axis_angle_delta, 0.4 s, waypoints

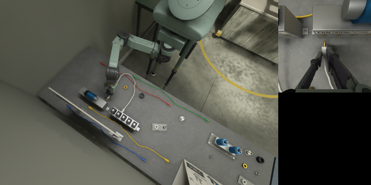R 751 -177 51, 31 0 -95, -1 -100 0, 14. Base. Camera 941 140 968, -34 -14 -93, -54 84 7

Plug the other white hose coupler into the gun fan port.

position: 1.4 0.1 0.6; rotation: 0.01 0.99 -0.12 10.9; gripper: 0.0
